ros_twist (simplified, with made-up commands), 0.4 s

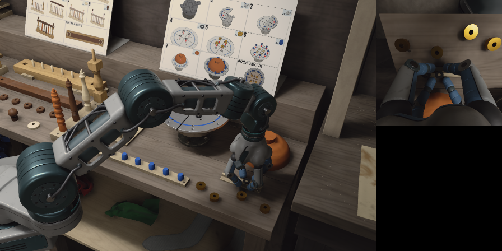R 681 -52 23, 0 1 -100, -3 100 1, 31, tips 0 -25 157, 25 0 157, 0 25 157, -25 0 157. Base. Camera 306 -744 786, 22 77 -60, 96 -28 0

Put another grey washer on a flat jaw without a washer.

twist: {linear: {x: 0.000, y: 0.001, z: 0.000}, angular: {x: 0.00, y: 0.00, z: 0.00}}
gripper: {position: 0.022}
thumb: {thumb_x: 0.000, thumb_y: 0.010, thumb_z: 0.000}
index: {index_x: -0.013, index_y: 0.000, index_z: -0.001}
middle: {middle_x: 0.000, middle_y: -0.015, middle_z: 0.000}
ring: {ring_x: 0.009, ring_y: 0.000, ring_z: 0.001}
cmd_vel: {linear: {x: 0.000, y: 0.000}, angular: {z: 0.000}}
